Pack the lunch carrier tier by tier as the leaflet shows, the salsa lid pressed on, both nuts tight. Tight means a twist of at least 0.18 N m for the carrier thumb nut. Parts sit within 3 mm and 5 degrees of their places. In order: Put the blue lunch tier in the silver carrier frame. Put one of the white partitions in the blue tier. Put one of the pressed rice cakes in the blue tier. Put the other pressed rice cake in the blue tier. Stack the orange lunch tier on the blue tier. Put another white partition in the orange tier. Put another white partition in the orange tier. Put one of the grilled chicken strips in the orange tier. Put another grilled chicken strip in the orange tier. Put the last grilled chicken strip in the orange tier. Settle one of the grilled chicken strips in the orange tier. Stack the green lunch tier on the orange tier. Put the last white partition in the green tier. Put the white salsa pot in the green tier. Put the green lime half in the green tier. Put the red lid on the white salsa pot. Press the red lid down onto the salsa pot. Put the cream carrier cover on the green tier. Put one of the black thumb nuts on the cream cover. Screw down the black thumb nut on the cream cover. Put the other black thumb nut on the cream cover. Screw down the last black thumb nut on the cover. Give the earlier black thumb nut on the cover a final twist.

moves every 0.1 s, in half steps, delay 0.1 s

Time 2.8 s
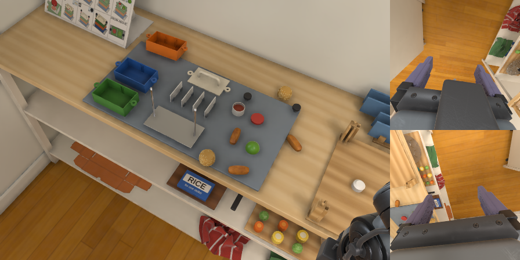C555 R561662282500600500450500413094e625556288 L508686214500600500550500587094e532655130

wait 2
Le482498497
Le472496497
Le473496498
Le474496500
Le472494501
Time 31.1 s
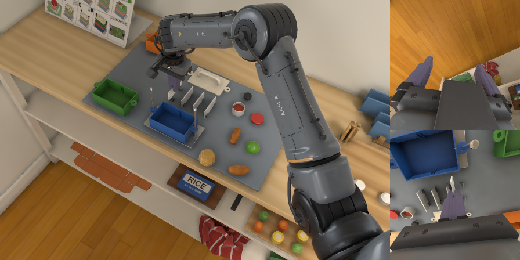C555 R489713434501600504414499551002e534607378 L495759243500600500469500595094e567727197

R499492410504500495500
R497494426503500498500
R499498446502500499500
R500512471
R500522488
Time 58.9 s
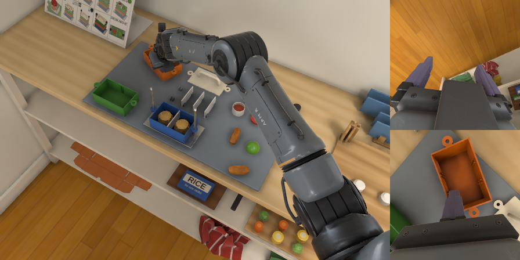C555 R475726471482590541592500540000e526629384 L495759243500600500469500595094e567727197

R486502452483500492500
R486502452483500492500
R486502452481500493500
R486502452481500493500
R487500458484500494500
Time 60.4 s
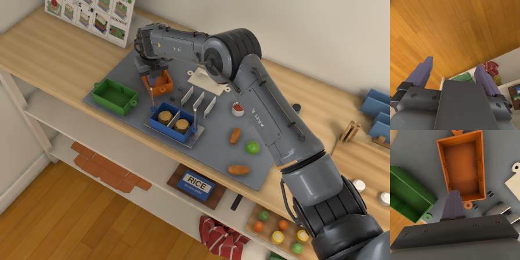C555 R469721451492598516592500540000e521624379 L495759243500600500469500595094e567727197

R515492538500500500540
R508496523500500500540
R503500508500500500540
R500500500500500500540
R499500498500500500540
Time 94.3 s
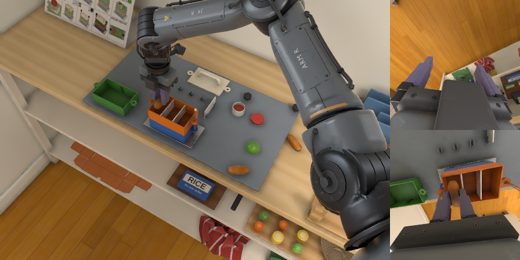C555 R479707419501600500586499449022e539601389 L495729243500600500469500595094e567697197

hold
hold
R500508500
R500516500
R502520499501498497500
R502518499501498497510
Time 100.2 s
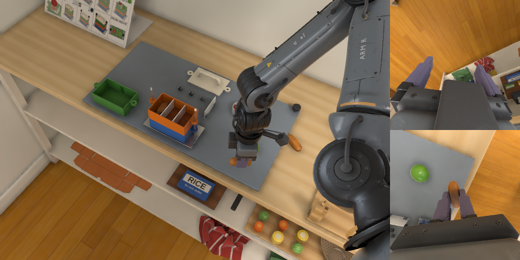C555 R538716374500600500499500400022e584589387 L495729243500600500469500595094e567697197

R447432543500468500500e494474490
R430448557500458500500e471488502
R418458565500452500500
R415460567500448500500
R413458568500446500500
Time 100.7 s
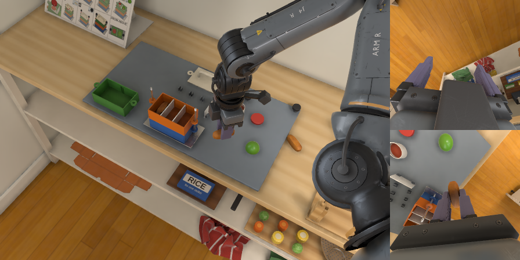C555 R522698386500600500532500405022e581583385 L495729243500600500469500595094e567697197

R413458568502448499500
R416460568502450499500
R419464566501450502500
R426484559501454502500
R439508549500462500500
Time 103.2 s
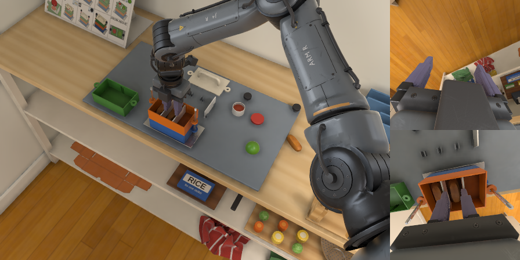C555 R488712413501600500586499450027e545599391 L495729243500600500469500595094e567697197

R500478500
R500454500
R501430502
R504414500500498500511
R526424495500492500500
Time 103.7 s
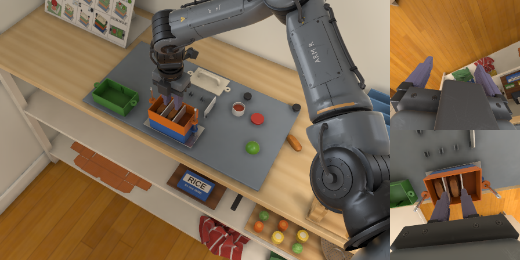C555 R488703413501600501586499450027e548594390 L495729243500600500469500595094e567697197

R551448494499486498500
R572486490499478498500
R587520487500474500500
R602536485498470501500e566480491
R612542485498466501500
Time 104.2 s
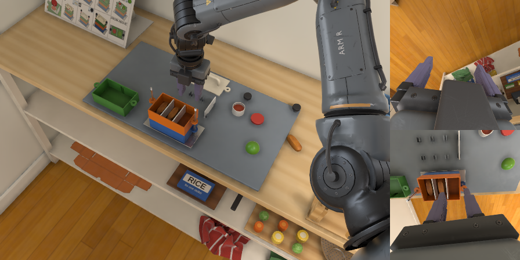C555 R504693411501600501593499464038e561581386 L495729243500600500469500595094e567697197

R615544483500466500500
R615544483500466500500
R613542484498466501500
R613542484498466501500
R615544483500466500500
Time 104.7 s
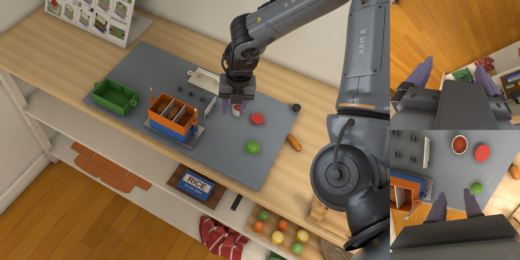C555 R535705406501600500600499497038e576576382 L495729243500600500469500595094e567697197

R614544481500464500500
R614544481498464501500e496494498
R613542484498466501500e468498506
R606538487500470500500e461510513
R592534488500472500500e480522517
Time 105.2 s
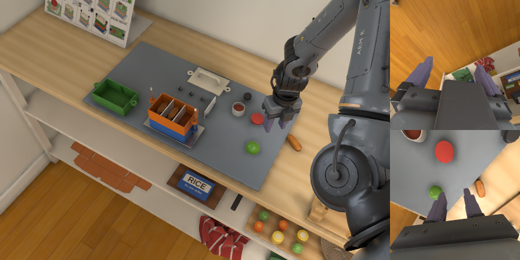C555 R568718401500600499595500530038e578575381 L495729243500600500468500595094e567697197

R570524491500478500500
R543516494500488500500
R521508496500494500500
hold
R500500500
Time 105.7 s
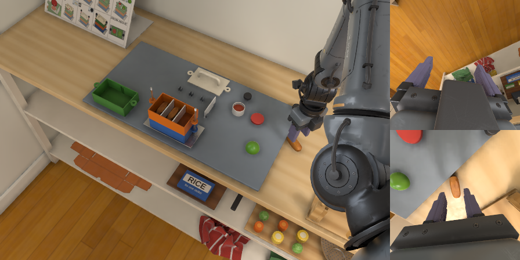C555 R584724399500600499589501546038e577580384 L495730243500600500468500595094e567697197

hold
R500504500
R498520501
R499538503502500499500
R500544500
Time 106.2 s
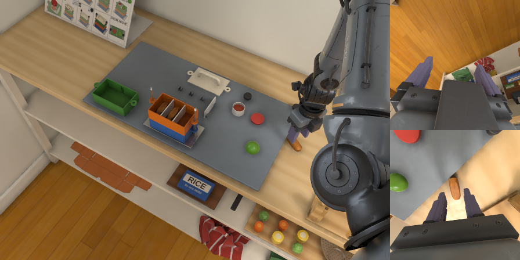C555 R584727399500600500589500546038e576582385 L495729243500600500469500595094e567697197

R501540502
R501522502
R498506501
R500500500
R500500500500500500480
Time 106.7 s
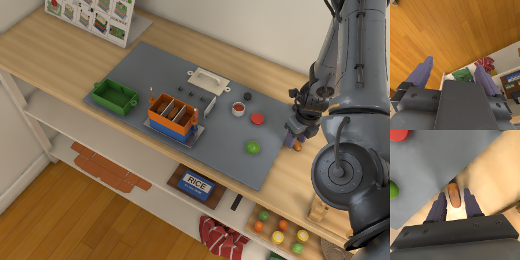C555 R584734400500600500589500546038e575589389 L495729243500600500469500595094e567697197

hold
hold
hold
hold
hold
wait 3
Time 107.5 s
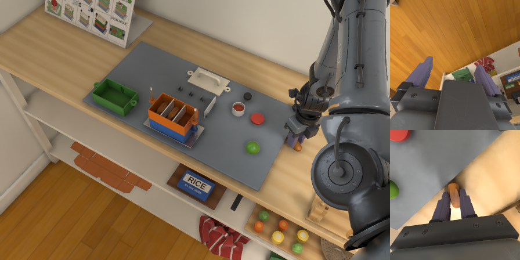C555 R584734400500600500589500546022e575589389 L495729243500600500469500595094e567697197

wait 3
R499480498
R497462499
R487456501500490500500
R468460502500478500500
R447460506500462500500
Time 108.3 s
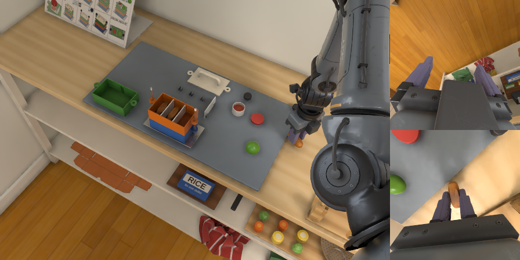C555 R583727399500600500587500549022e575583386 L495729243500600500469500595094e567697197

R427460509498448501500e468462483
R413456509498440501500e464462478
R407454507500436500500e459460477
R406452508500432500500e458462475
R404452509500432500500e459466474
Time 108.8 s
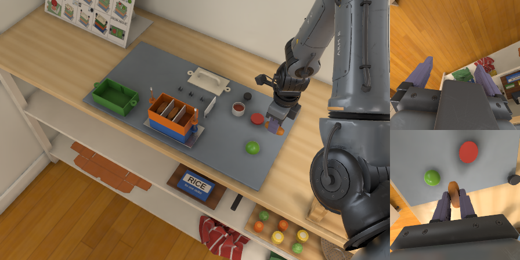C555 R562715402500600500553500585022e565572381 L495729243500600500469500595094e567697197

R404452509500432500500e461470473
R404452509500432500500
R404452509500434500500
R404452509500434500500
R404450509500432500500
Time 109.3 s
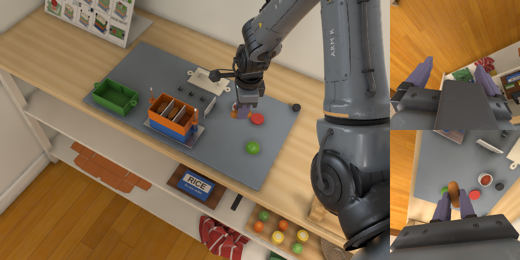C555 R535701404500600500489500599022e553563373 L495729243500600500469500595094e567697197

R404452509498432501500
R405452511500434500500
R408456509500436500500
R416476506500442500500
R431502507500450500500
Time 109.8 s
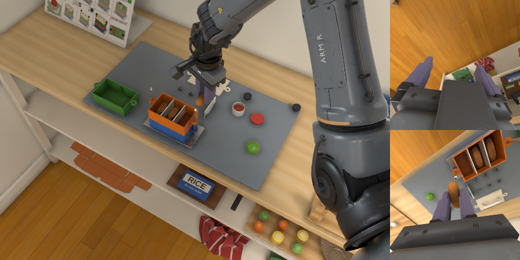C555 R509688407500600500431500572022e541559366 L495729243500600500469500595094e567697197

R456536505500466500500
R478562502501484502500
R491568501
R498562501
R501550502500500500500
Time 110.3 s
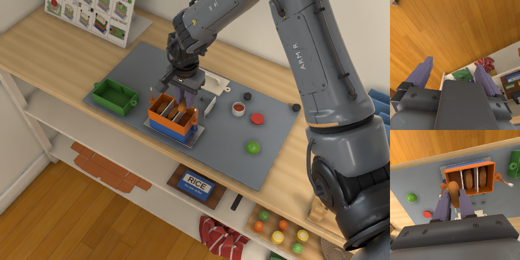C555 R497698408500600500414500551022e531568370 L495729243500600500469500595094e567697197

R500538500
R500520500
R500506500
hold
hold
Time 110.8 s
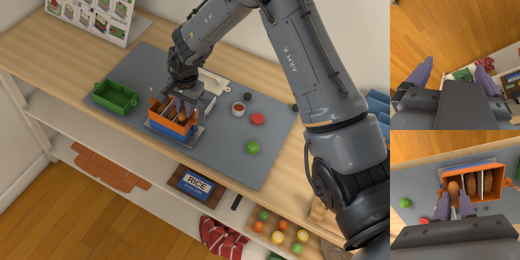C555 R498707408500600500414500550022e529575373 L495729243500600500469500595094e567697197

R500508500499500503500
R500516500
R502520499499500503500
R499518498500500504510
R500510500499500503505
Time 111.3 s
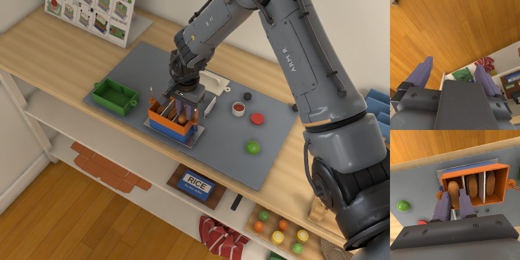C555 R498711408498600500414498551022e529577375 L495729243500600500469500595094e567697197

R500502500500500500500
hold
hold
hold
hold
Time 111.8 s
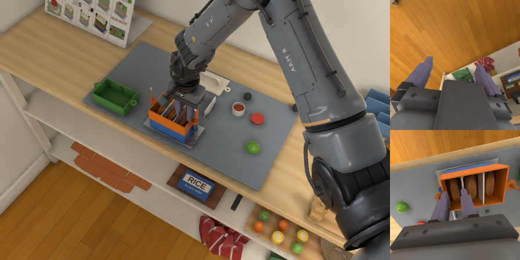C555 R498711408497600500414498551027e529577376 L495729243500600500469500595094e567697197

hold
hold
hold
hold
hold
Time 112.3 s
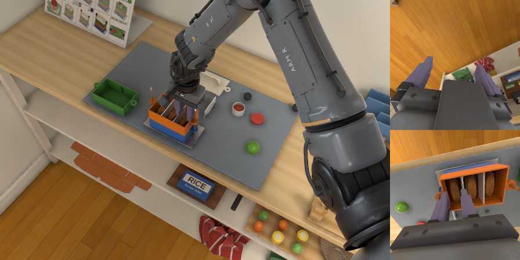C555 R498711408497600500414498550027e529577376 L495729243500600500469500595094e567697197

hold
R502480499
R502454499
R498422501
R497404502500502500500
R484404508497512502500
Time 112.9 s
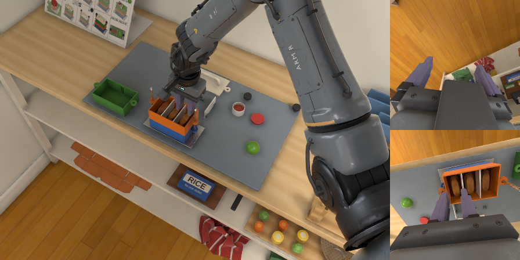C555 R498701408497600500414498550027e532570371 L495729243500600500469500595094e567697197

R471424514492526503540
R450464525490542506540
R430500535488556510540
R414526541487568513540
R406536546489576516540
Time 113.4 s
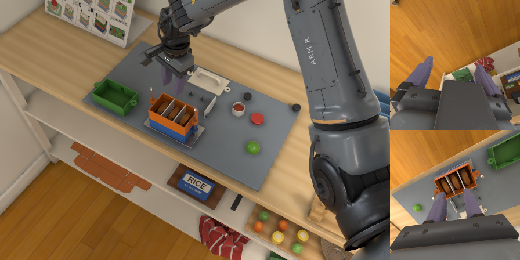C555 R486686413491599495434498575045e537567372 L495729243500600500469500595094e567697197

R403538548491578520534
R402538551494578520500
R401540554498578523500
R404538554502576522500
R419536547505566518500
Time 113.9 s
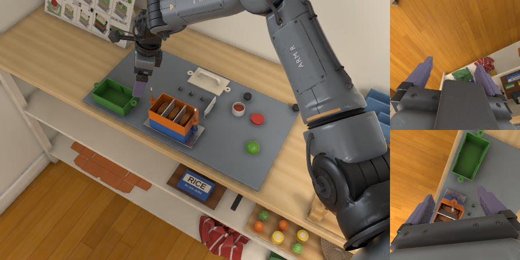C555 R460696427471596501503500600094e535591385 L495729243500600500469500595094e567697197

R432536539505554516500
R452534529505538511500
R478530517503520505500
R489528509504510502500
R492526505
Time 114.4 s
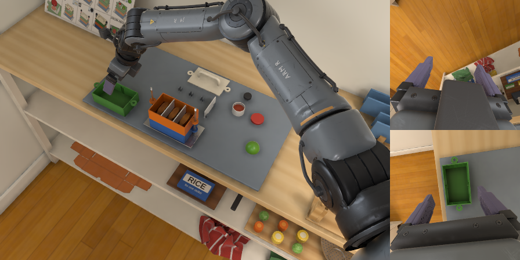C555 R444706436464591518546501589094e528610387 L495729243500600500469500595094e567697197

R493526504501504502500
R494526506501506502500
R497528507501506502500
R497532502
R497536499
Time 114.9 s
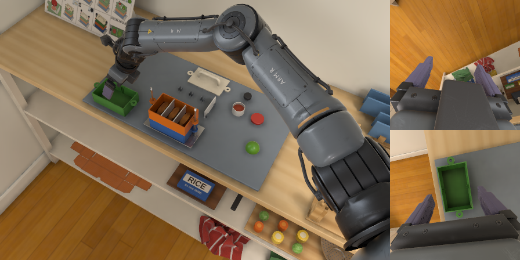C555 R443713438464591521550500586094e526617387 L495729243500600500469500595094e567697197

R499526498
hold
hold
hold
R501478502
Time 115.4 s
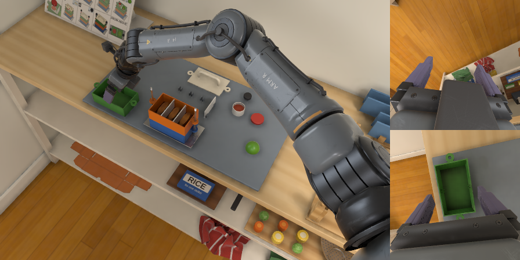C555 R442718438463591521551500586094e523618385 L495729243500600500469500595094e567697197

R503460501500500500460
R506464498499500498460
R513480491498500494460
R513486487497500495460
R513486491498500497460
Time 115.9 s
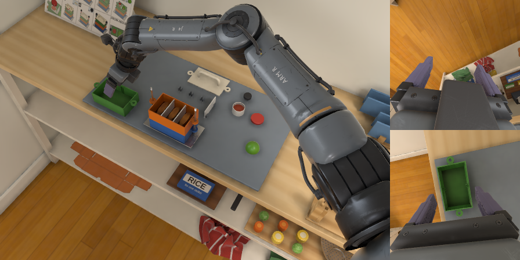C555 R444711437465591521551500586077e528617387 L495729243500600500469500595094e567697197

R516484495498500497460
R519480493497500495460
R544466476491500487460
R575446461488500477470
R595434456484500472500
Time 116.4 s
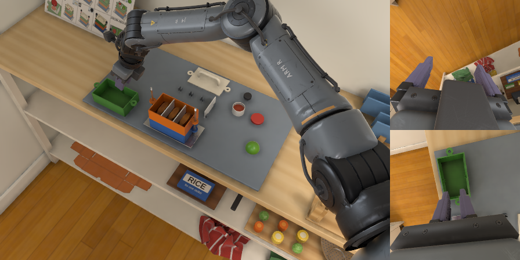C555 R450705433471594517551501586015e530607387 L495729243500600500469500595094e567697197

R602434451483500470500
R595450451484500472500
R583474456484500475500
R556520469488500481500
R528564484494498490500
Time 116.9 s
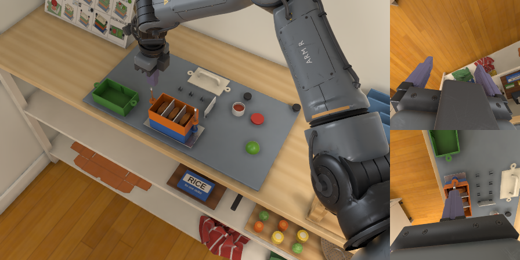C555 R476691421495600503551500586000e538585384 L495729243500600500469500595094e567697197

R512588492
R502588496499500498500
R499572498
R500550500
R500526500
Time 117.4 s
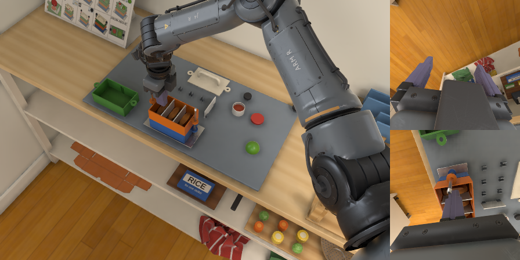C555 R480712419500600500551500586000e534598387 L495729243500600500469500595094e567697197

hold
R498500501
hold
hold
R500502500
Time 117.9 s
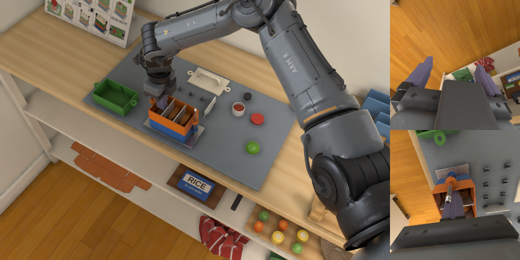C555 R480715419500600500551500586000e533600387 L495729243500600500469500595094e567697197

R500504500
R500504500
R500504500
R500504500
R500504500
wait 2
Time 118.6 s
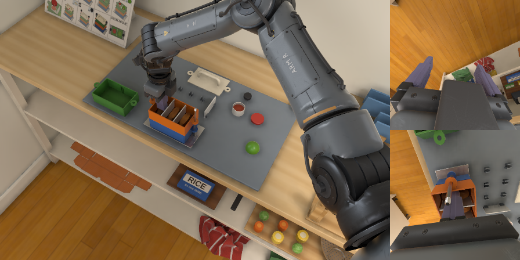C555 R480716419500600500551500586000e533601387 L495729243500600500469500595094e567697197

hold
R498502501
hold
R498502501
R497504502
hold
R497502499
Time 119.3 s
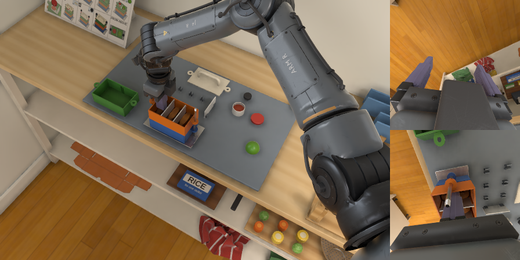C555 R479716419500600500551500586000e533601387 L495729243500600500469500595094e567697197

hold
hold
R500480500
R500456500
R498428501
R498410501500500500540
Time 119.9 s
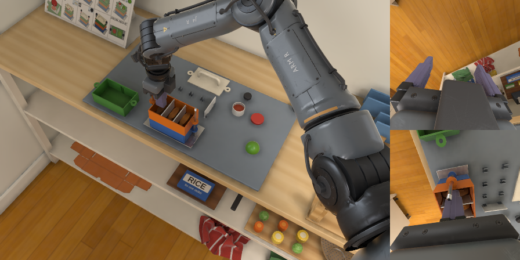C555 R479711419500600500551500586000e534598387 L495729242500600500469500595094e567697197

R487408506502500503540
R471426514505500508540
R448470526508500516540
R426512536511500521540
R411542543513500525540
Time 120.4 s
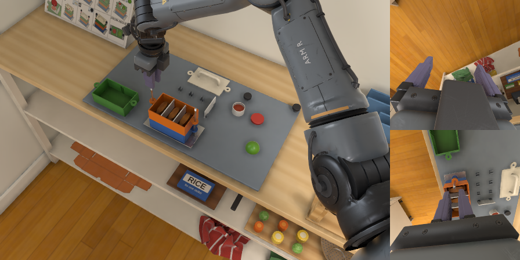C555 R472691423492600504551500586026e536587384 L495729243500600500469500595094e567697197

R403554548517500527540
R404558547518500529539
R416554542516500528500
R446542527511500517500
R475532513505500508500
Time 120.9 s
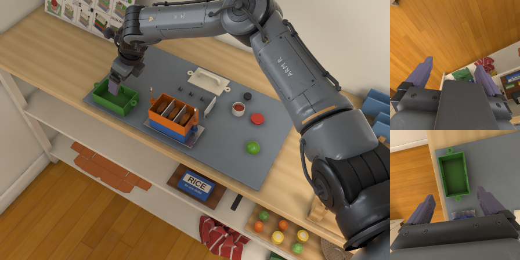C555 R447705435469593518550501586094e529608387 L495729243500600500469500595094e567697197

R485528507503500505500
R491526508503500505500
R493526512
R490528506502500503500
R494536502
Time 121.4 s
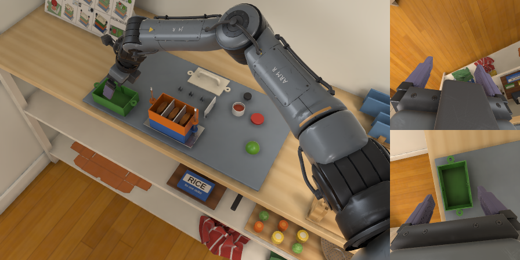C555 R443712438464591521550500586094e527617387 L495729243500600500469500595094e567697197

R497534499
R500520500
R500506500
hold
hold
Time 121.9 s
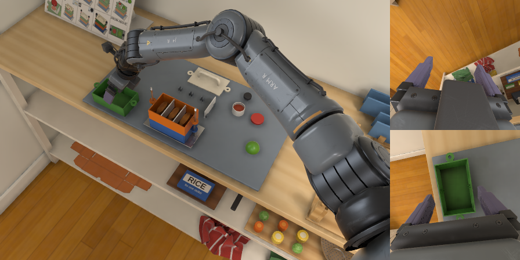C555 R442719438463590521550500586094e523618385 L495729243500600500469500595094e567697197

R501480502
R500460500499500498500
R499446498496500493500
R503442501493500485500
R501452502490500480500
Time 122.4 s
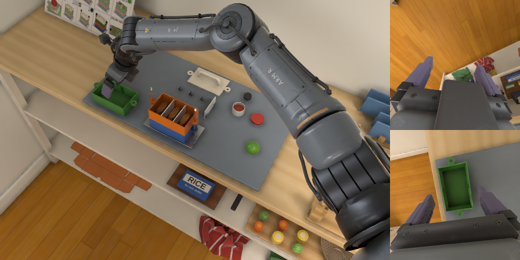C555 R442709438466592519550500586094e525616386 L495729243500600500469500595094e567697197

R499470498489500479500
R498488497491500487500
R501498497497500495500
hold
R500500500
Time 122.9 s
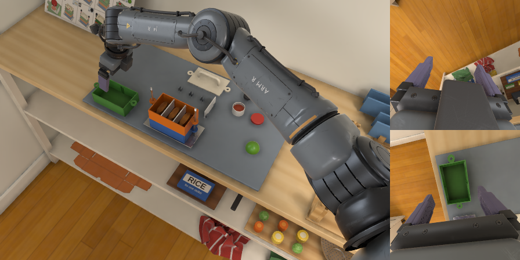C555 R442704438478597513550500586094e514612379 L495729243500600500469500595094e567697197

R498502501
R500510500e499506498 L500510500e500510500
R500526500e499520498 L500526500e500526500
R500542500e499538498 L502542499e501538502
R500548500e499544498 L500548500e504542502
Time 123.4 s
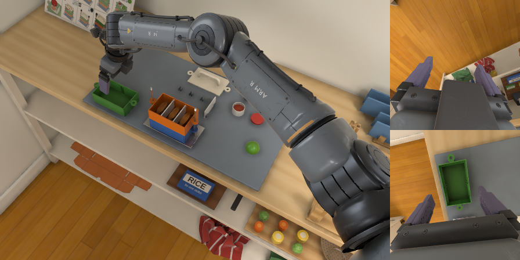C555 R442708438478597513550500586094e513614379 L495734243500600500469500595094e567700197

R500548500e500544500 L500548500e504542502
R500540500e500542500 L500540500e500540500
R501528502e503534501 L499528498e495538496
Re503518501 Le493522497
hold
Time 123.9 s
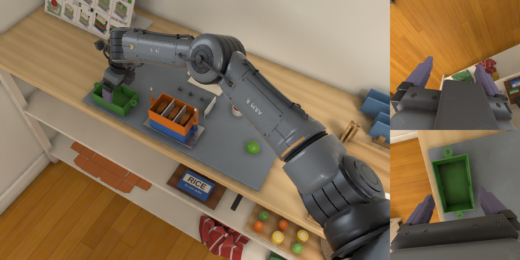C555 R442719438478597513550500586094e514626379 L495745242500600500469500595094e567711197

hold
R500502500 L501502502
hold
R500506500
R500522500
